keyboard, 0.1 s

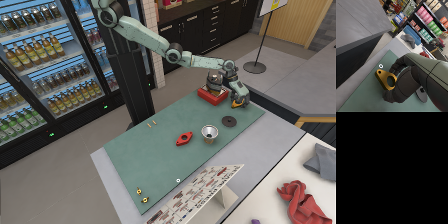R 397 813 828, -5 100 -4, 64 0 -77, 62, tips 20 16 149, 31 97 150, 8 96 150, -13 48 80. Base. Camera 1685, -7 72 69, 100 10 0

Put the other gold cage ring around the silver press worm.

> x9 thumb 0 1 0 index 0 -1 0 middle 0 -2 0
